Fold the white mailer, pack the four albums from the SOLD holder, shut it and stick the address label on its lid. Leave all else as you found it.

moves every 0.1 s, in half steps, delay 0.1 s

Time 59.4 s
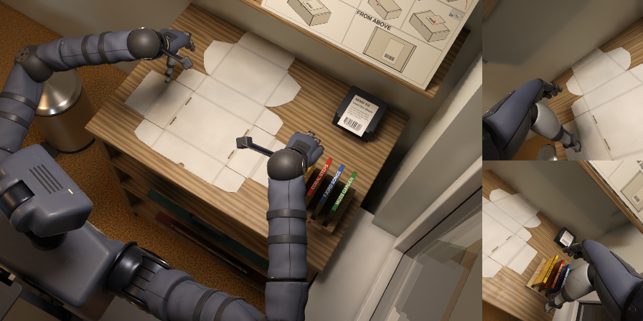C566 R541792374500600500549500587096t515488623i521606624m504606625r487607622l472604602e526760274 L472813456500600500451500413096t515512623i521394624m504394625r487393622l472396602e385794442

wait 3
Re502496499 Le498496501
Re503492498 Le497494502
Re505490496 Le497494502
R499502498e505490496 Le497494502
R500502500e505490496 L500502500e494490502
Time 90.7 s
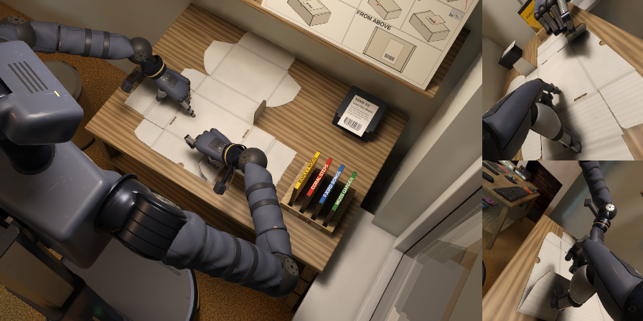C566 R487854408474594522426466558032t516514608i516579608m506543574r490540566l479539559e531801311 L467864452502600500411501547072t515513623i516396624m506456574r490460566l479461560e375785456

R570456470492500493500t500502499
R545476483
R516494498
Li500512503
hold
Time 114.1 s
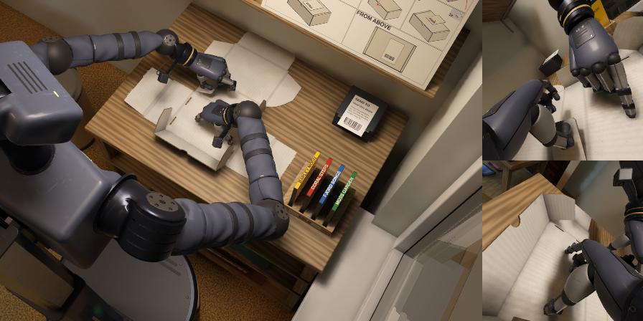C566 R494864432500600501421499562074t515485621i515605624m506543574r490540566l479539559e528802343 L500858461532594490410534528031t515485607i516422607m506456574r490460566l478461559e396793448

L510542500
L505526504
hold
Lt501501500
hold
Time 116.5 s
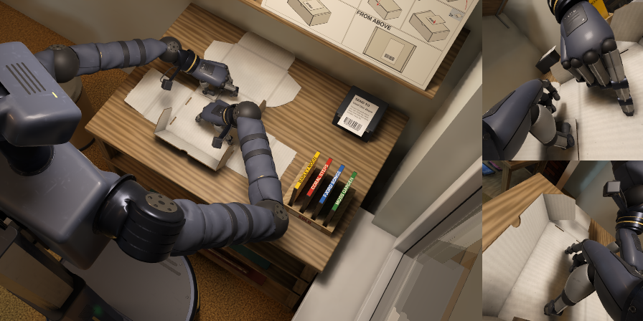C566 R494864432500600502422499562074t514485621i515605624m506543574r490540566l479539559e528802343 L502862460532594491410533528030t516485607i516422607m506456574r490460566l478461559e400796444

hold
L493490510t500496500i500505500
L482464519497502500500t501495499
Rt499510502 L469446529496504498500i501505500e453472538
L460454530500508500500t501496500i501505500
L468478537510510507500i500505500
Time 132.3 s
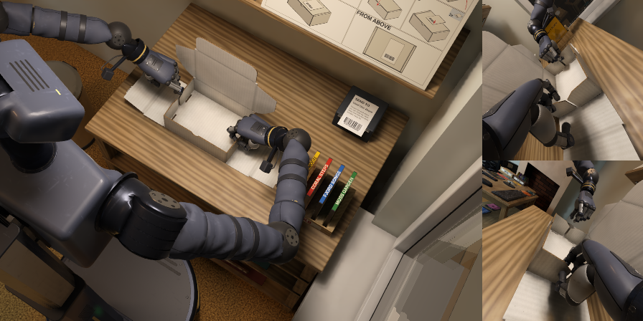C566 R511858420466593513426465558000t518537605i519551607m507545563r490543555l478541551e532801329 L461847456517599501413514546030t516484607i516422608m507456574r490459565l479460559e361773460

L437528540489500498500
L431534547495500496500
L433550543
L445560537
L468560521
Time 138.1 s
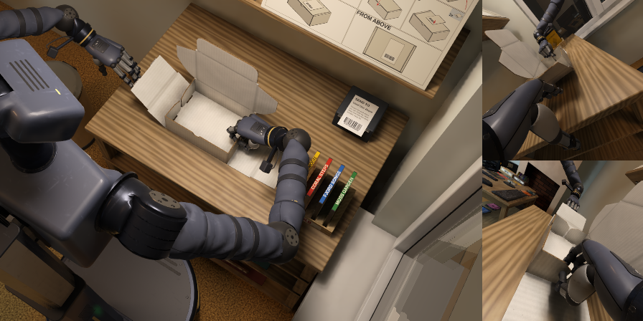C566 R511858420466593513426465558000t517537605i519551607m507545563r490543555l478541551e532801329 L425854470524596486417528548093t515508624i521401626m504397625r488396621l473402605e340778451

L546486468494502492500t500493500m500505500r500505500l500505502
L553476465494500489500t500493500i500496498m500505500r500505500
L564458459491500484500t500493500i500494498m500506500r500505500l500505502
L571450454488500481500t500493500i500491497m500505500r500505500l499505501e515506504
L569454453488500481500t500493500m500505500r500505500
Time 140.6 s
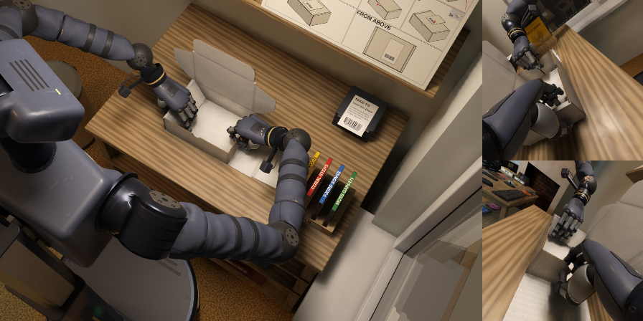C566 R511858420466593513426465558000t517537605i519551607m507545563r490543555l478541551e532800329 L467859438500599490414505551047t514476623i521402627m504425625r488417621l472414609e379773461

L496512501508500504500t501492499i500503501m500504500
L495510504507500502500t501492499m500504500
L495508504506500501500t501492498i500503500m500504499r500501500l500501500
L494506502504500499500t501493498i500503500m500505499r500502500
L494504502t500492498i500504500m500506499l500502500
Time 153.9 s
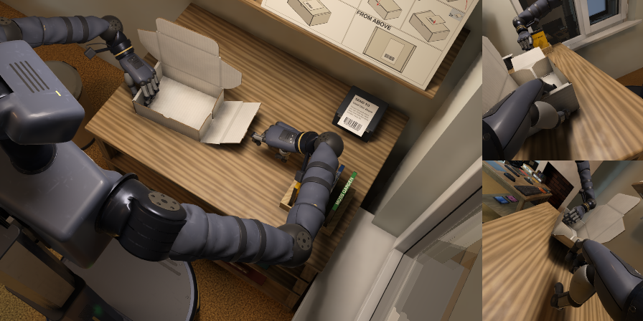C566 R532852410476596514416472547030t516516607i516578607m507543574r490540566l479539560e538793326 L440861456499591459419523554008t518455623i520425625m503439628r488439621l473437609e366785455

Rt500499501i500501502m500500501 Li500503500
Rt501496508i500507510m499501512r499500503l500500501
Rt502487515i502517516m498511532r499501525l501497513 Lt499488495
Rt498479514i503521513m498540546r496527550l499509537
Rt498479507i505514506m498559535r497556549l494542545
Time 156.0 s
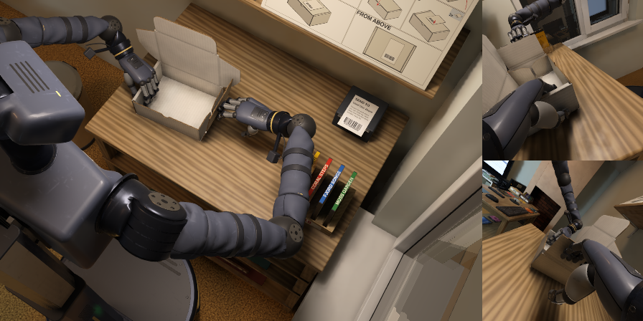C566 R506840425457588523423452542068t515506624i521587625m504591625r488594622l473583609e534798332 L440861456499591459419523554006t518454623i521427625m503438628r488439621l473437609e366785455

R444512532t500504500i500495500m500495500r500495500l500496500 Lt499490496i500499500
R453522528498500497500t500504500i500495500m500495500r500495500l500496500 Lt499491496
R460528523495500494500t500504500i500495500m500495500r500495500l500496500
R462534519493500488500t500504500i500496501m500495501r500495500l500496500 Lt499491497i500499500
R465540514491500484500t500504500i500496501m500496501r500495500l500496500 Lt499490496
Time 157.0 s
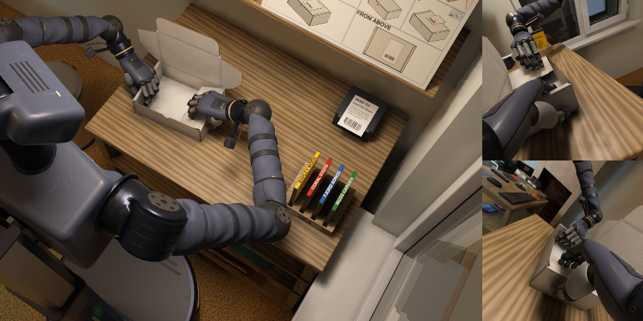C566 R486851434473595513416470545038t515518624i521571625m504573626r487578622l472569609e528802342 L440861456499591459419523554006t517455623i521427625m503439628r488439621l473437609e366785456

R497526500480498487500t500507499i500495499m500498499r500490500 Li500498500
R498524497482498486500 Lt499491497i500499500
R499520496484498485500t501508499i500496500m500497500r500499500l500499500 Lt499490496i500501500
R498520494488498487500t501508499i500497500m500498500r500499500 Lt499489495
R499518496492500489500t502508499i500496500m500498500r501498499l500498500
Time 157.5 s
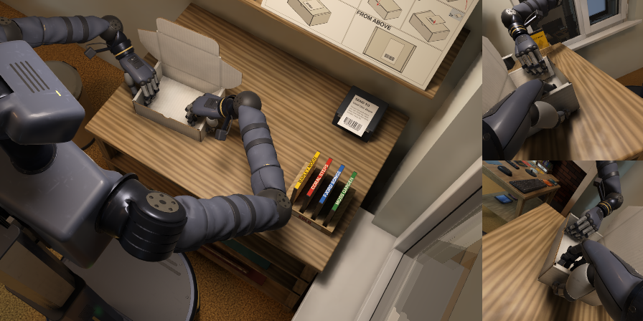C566 R485857432486599498413489548032t514522624i521568625m504570625r487569622l472568609e528798349 L440861456499591459419523554007t518455623i521426625m504439628r488439621l473437609e366785455

R502516496494500489500t502509499i500494499m500497500l500498500 Lt499490496
R503514498497498490500t501509499i500494499m500496500r500498499l500498500
R503514498498498491500t501510498i500493498m500496499l500498500 Lt499488495m500513495
R505514496500500493500t501511497i500492498m500496499l501497500
R509514496501500494500t501512497i500491498m500496499
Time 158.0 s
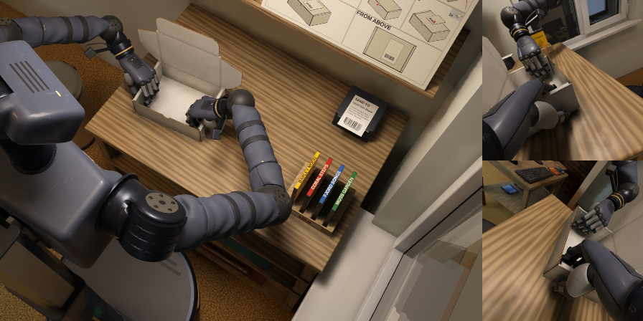C566 R486859431496600495412499547023t515527624i521565625m504567625r487567621l472565609e529797350 L440861456499591459419523554007t518455623i521427625m503439628r488439621l473437609e366785455

R512514493502500496500t501513497
R512514493t501513497i499489498m500495499 Lt499489496
R514514495
Rt501513496i499487497m500494498r501498500l500498499
R514516495t502514496i500487496m500493498 Lt499491496m502512495
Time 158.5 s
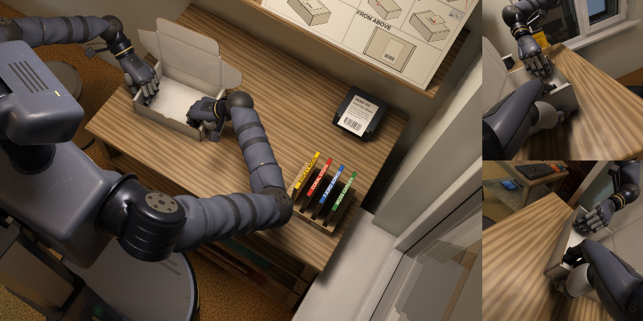C566 R486859430498600497412499547021t515530623i521565625m504567625r487567621l473563610e529797349 L440861456499591459419523554007t517454623i521427625m502439628r488439621l473437609e366785455

Rt502515495i500486495 Lt499492497i500499500
Rt502516495r500497499 Lt499493497i500498500
R515516494500502500500t502517494i499485495m501493497l500499500
R515516494501502504500t502518494m501492497 Lt499492497
R515514494502500506500 Lt499489495i500502499m501513495
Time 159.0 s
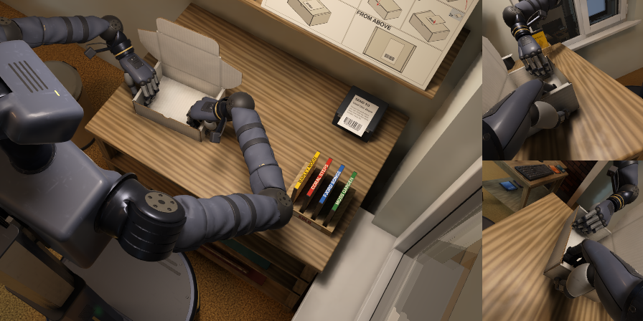C566 R486859430496600499412497547020t515530623i521565625m504566625r488566621l472563609e529798348 L440861456499591459419523554008t517455623i521425625m504439628r488439621l473437609e366785455

R515514494502500506500t502519493i499483495l500498500 Lt500486494i500504499
R515514494503502508500t502520493m500491497r500497499 Lr500501500
R515514494503502510500t502520493i499482494r500496499l500497499 Lt500485493i500502500m501514494
R514514495504502512500
R514512495506502511500t503521492i499480493m500489496l501496499 Lt499487494
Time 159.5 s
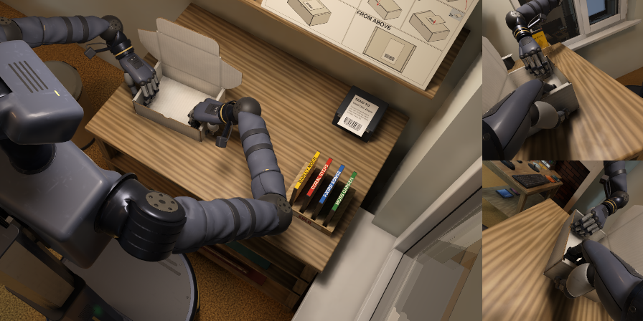C566 R487859430487599503412488546019t515532622i521565625m504567625r488567621l472564609e529799345 L440861456499591459419523554005t518454623i521429624m504438628r488439621l473437609e366785456

R512512496507502512500t503523492i500479493m500488496r500495499 Lt499488495
R510512497507502512500 Li500499500m501513495
R508510497504502512500t503523491i499481493m501491496r500496499l500496499
R504508499503502510500t503522491i498482493m501492497r500498500l500496499
Lt499488495m500513495
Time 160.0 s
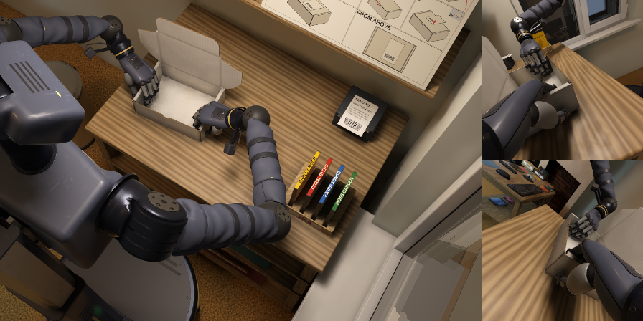C566 R488860429477597508415476546004t515539621i520557624m504559623r488561620l472562609e528802342 L440861456499591459419523554006t518454623i521428624m504439628r488439621l473437609e366785456

hold
hold
R502506503484502502500r500498500l501495499
R504504505471500505500
R505504506467500510500
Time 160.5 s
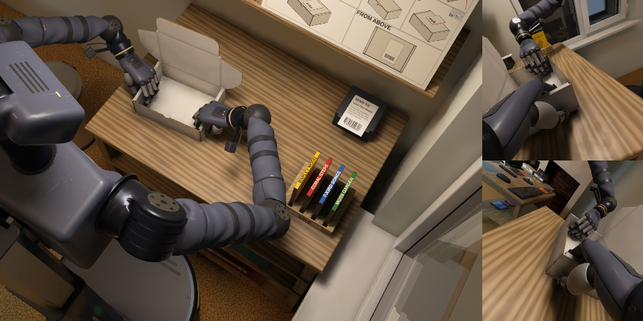C566 R488860429476597502415478548004t514538621i519557624m504558624r487560620l472562609e528802343 L440861456498591459419523554006t518454623i521428624m503439628r488439621l473437609e366785456

R505504506468502514500t504523490i501481492m500492497r500498500
R506502505469502516500
R506506505472504513500
R507512502481504512500t505526489i496484493m501494498r500498499l498498500
R507518500490504507500
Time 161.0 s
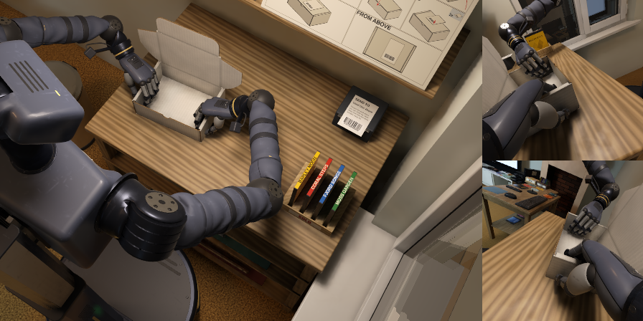C566 R488859430469593479416483551004t514536623i524554624m504556623r487558621l474560608e524799355 L440861456499591459419523554006t517454623i521428624m503439628r488439621l473437609e366785456

R507526500e495502506
R507532500
Rt505530486l500499500
hold
R509530498
hold
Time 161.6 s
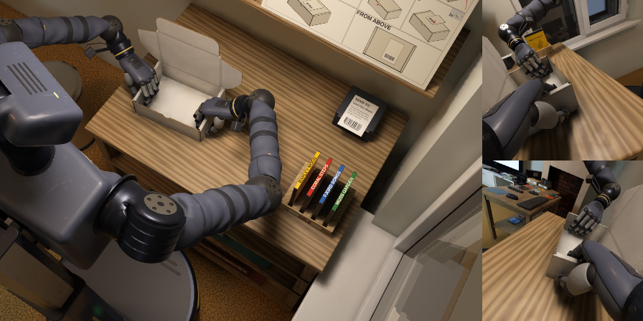C566 R488860430469593479415483550003t514537622i518555624m505556623r487557620l473560609e524799357 L440861456498591459419523554006t517454623i521428624m503439628r488439621l472437609e367785455

R507528500t503522490i502487494m500496498l500499500 L493520498495496506500t500491496m501510496
R506514498495508504500t501508498i501496499m500499500 L502512489496486505500t500497499m500503499
R505500496500508503500t500499500i499501500m500501500r500501500l500501500 L508502481497478502500t500501500i500499500m500499500r500499500l500499500
R504490495509508498500t500498500i499502500m500502500r500502500l499502500 L507494480498480501500t500501500i500498500m500497500r500497500l500497500
R501478494519506496500t500498500i499503500m500503500r500504500l500503500 L504488489506488498500t500500499i500496500m500495500r500496500l500496500
R500454493524504492500t500498500i499504500m500504500r500505500l500503500 L507486502518492491500t500500499i500495500m500495500r500495500l500496500
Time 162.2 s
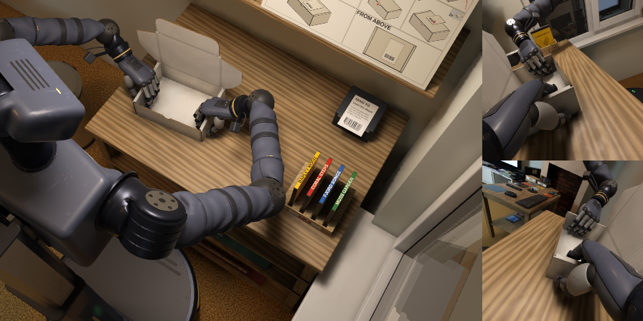C566 R488859430471594482415483551009t514533623i518556624m505557624r487558620l473562609e526799353 L441861454501592460414521546013t517460624i521427624m503438628r488438621l472435609e360784455

R498434494526502491500t501494501i501510501m500508501r500507501l500508500 L508490514528492487500t499510500i500496501m501494499r500497500l500496500e468480501
R496420498524502489500t501493501m500508501r500506501 L508500521532492486500t498513500i500499501m501498498l500499500e470482500
R502416499522500486500i501507501r500505501 L508506524529492485500t498510500i500503500m501500498
R522418496510496480500t500499500i502503500 L508512524523494488500t499504500i500505500m500502499
R543424490495494474500m499501501 L507516522517496490500i500506500
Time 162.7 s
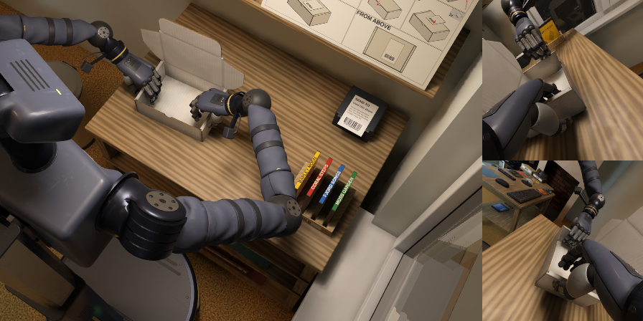C566 R488842429480598504414481548027t515525624i518567625m505567625r487567621l473570609e534794342 L443859458513598483412519544029t515472624i521423625m504432626r488434621l472431609e353780455

R555434486487496470500i502501500e534438512 L504512515510498493500i500506501
R560444480488496471500e531442501 Li500506500
R571460461492498483500e527458469 Li500505500
R578478444e524472439
R582490433500502500500
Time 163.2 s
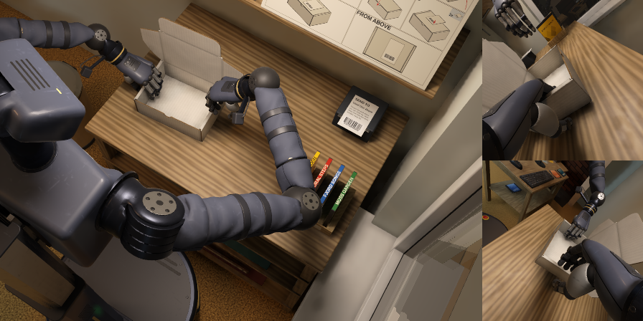C566 R504825424503600498411504545027t515526624i521568625m504568626r487569621l473570609e543780341 L444861462518598491413520544024t515472624i521433625m504434626r488434621l472431609e352782454

R584492432 Ll501501500
R583490434500502500500
R582488436
R582488436498502501500
R583490434 Ll499499500
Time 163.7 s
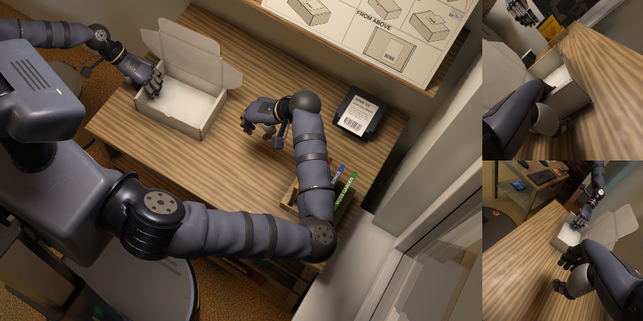C566 R526822407503600499412504547027t515526624i521568625m504568626r487569621l473570609e547774321 L444861462518598491413520544024t515473624i520434625m504434626r488434621l473432609e352782454

R583490434499502498500
R582490436499502498500
R583500437e500472460
R581508444
R552508466
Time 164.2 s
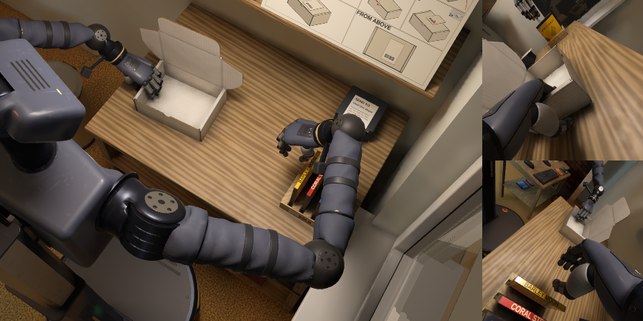C566 R549820390503600498412504548027t515526624i521568625m504568626r487569621l473570609e548767308 L444861462518598491413520544023t515472624i520434625m504434626r488434621l472431609e352782454

hold
hold
hold
hold
R500500500
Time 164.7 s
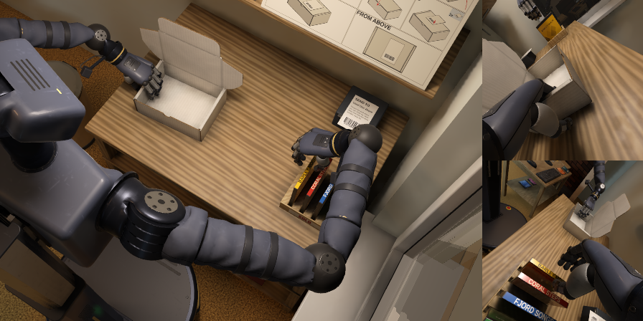C566 R556821386503600498412504548027t515526624i521568625m504568626r487569621l473570609e548766307 L444862462518598491413520544023t515472624i520434625m504434626r488434621l472431609e352782454

R500500497 L500500497
R499498496 L500500497
hold
hold
hold
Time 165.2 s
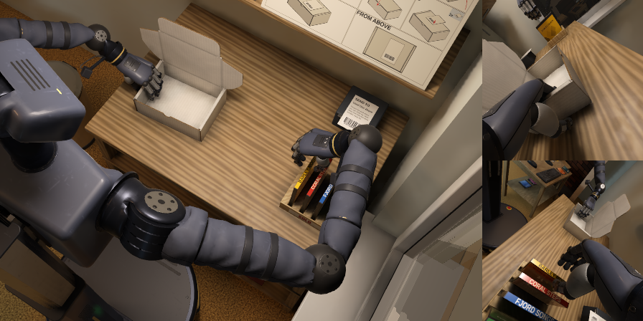C566 R556821385503600498412504548027t515526624i521568625m504568626r487569621l473570609e548766306 L444861461518598491413520544023t515472624i520434625m504434626r488434621l472431609e352782454

R502522499501502502500t500503501i500495500m500495500r500497500l499496500 L502500503
R503542498t500504501m500494500r500496500 L505500506499502498500
R502548499t500504500i500494500m500494500r500496500l500495500 L506498508
R500540500t500506500i500494500m500494500r500496500l500495500 L503500508
R500532500t500506500i500494500m500494500r500496500 L502500506
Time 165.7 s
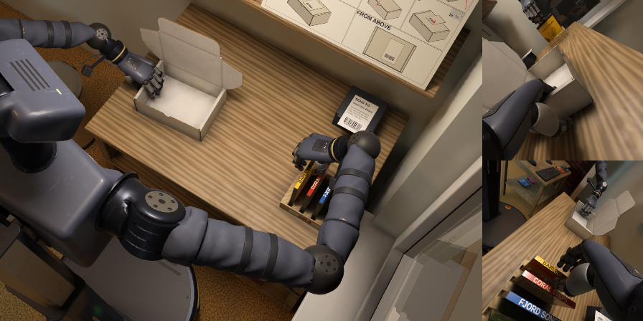C566 R556828385502600498413503549018t515529625i521563626m504562626r487565621l472566609e548768307 L445861462519598490413521545023t515472624i520434625m504434626r488434621l472431609e353782454

R500522500t500505500i500494500m500494500r500496500l500496500
R499512498t500506500i500494500m500494500r500496500l500496500
Rt500502499i500498499m500498499r500494500l500494500
R500502500t501508497i500497498m500498498r500491500l500492500
Rt502515495i500494498m501497498
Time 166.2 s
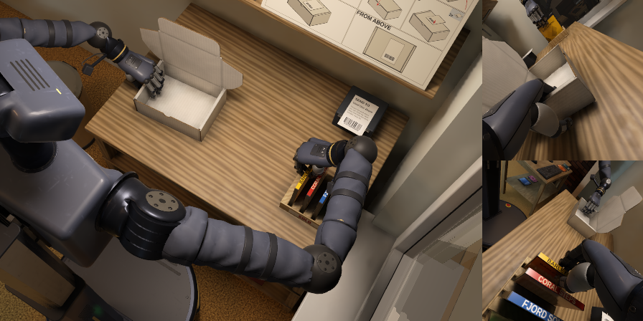C566 R556833385503600498413503549007t515533625i521556626m504555626r487558621l472559609e547770307 L445861463519598490413521545023t515472624i520434625m504434626r488434621l472431609e353783454

Rt502517494i499492497m501496498
hold
Rt501517494i499492497m500495498l500499500
Rr501496498
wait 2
R500488500
R500474500
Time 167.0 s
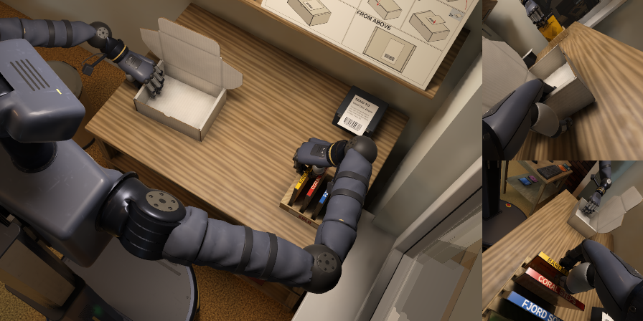C566 R556833385503600498413503548005t515535624i521556625m504555625r487554622l472552609e547770307 L445861463519598490413521545023t515472624i520434625m504434626r488434621l472431609e353783454

R500452500
R500434500
R500420500
R497416502
R478422514
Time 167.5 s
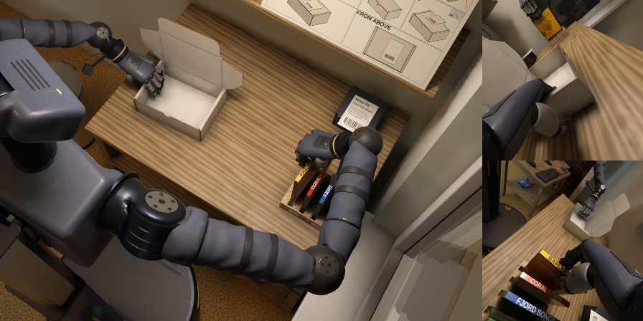C566 R556819385503600498413503549005t516536624i521557626m504555625r487552621l472552609e548766306 L445861463519598490413521545023t515472624i520434625m504434626r488434621l472431609e353783454

R459438529500500500500
R441464545500498500500e507496525
R429488556500496500500
R423500561500494500500
R423504561
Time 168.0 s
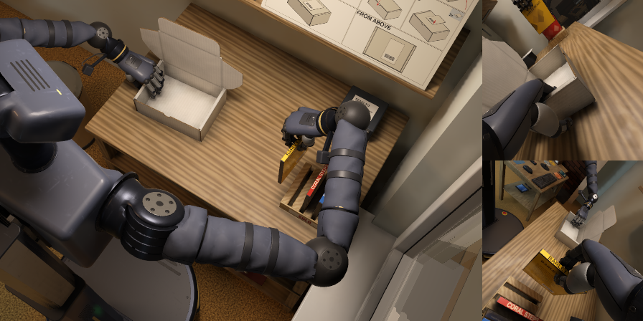C566 R544806394503600498412504547005t516536624i521557626m504555625r487552621l472552609e549764310 L445861463519598490413521545023t515472624i520434625m504434626r488434621l472431609e353783454

R422502559500496500500t499515494i500490496m500496498r500498499
R422502559501496502500
R423502561501496502500
R425502560500494500500
R423500558e492510569
